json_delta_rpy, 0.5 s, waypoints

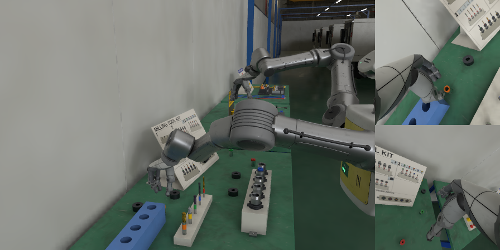R 433 -625 329, -1 0 -100, 66 -75 -1, 104, tips 9 -10 133, 25 112 135, 7 113 135, -11 113 131. L 746 -74 102, 0 0 -100, -79 62 0, 35, tips 14 -25 134, 25 -77 135, 7 -76 135, -11 -43 71. Base. Camera 553 1002 627, 9 -96 -25, -100 -9 -2

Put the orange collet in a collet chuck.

{"right": {"position": {"x": -0.5, "y": -0.2, "z": 0.0}}, "left": {"position": {"x": 4.5, "y": -1.8, "z": -61.8}, "rotation": {"roll": -0.2, "pitch": -0.2, "yaw": 2.6}, "thumb": {"thumb_x": 0.3, "thumb_y": -0.1, "thumb_z": 0.1}, "middle": {"middle_x": 0.0, "middle_y": 0.6, "middle_z": 0.0}, "ring": {"ring_x": 0.0, "ring_y": -0.2, "ring_z": -0.3}}}
